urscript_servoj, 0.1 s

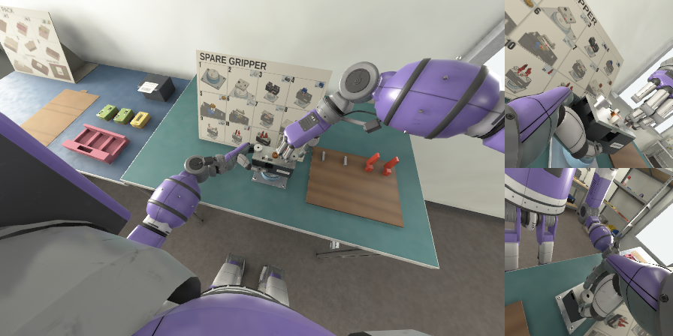R joints 91 35 -97 95 116 -63 -73, 376 -31 989, 1 0 -100, -54 84 0, 27, tips 15 26 124, 23 67 125, 6 68 125, -10 40 66. L joints 2 15 -6 96 96 -47 -5, 380 46 920, -3 -98 -19, -100 3 0, 50, tips 15 -14 124, 22 -79 126, 4 -79 125, -12 -79 122. Torso joints 524. Base. Head 15 61. Camera 85 17 1402, 47 13 -87, 26 -97 0
servoj([1.5902, 0.6053, -1.6896, 1.6610, 2.0294, -1.0997, -1.2760]) # right
rq_move(183) # right
set_thumb([0.015, 0.026, 0.124]) # right
set_index([0.023, 0.067, 0.125]) # right
set_middle([0.006, 0.068, 0.125]) # right
set_ring([-0.010, 0.040, 0.066]) # right
servoj([0.0339, 0.2646, -0.0979, 1.6766, 1.6822, -0.8250, -0.0899]) # left
rq_move(122) # left
set_thumb([0.015, -0.014, 0.124]) # left
set_index([0.022, -0.079, 0.126]) # left
set_middle([0.004, -0.079, 0.125]) # left
set_ring([-0.012, -0.079, 0.122]) # left
set_torso([0.524])
set_base([0.000, 0.000, 0.0000])
set_head([0.2615, 1.0654])

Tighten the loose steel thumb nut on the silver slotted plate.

servoj([1.5948, 0.4486, -1.6833, 1.4749, 2.0893, -1.3969, -1.6823]) # right
rq_move(198) # right
set_thumb([0.015, 0.031, 0.124]) # right
set_index([0.023, 0.064, 0.126]) # right
set_middle([0.006, 0.064, 0.126]) # right
set_ring([-0.010, 0.040, 0.065]) # right
servoj([0.0344, 0.2634, -0.0980, 1.6712, 1.6829, -0.8265, -0.0959]) # left
rq_move(163) # left
set_thumb([0.015, -0.051, 0.114]) # left
set_index([0.021, -0.057, 0.122]) # left
set_middle([0.004, -0.068, 0.122]) # left
set_ring([-0.012, -0.075, 0.121]) # left
